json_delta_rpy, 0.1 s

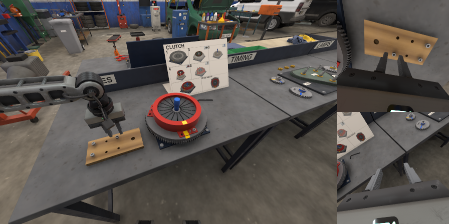R 344 -531 228, 76 -7 -64, -9 -100 0, 60. L 397 208 63, 1 0 -100, -35 94 0, 28. Base. Head 0 44. Camera 122 0 439, 72 0 -70, 0 -100 0

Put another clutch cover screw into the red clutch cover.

{"left": {"position": {"x": -0.2, "y": 0.6, "z": -2.2}}}
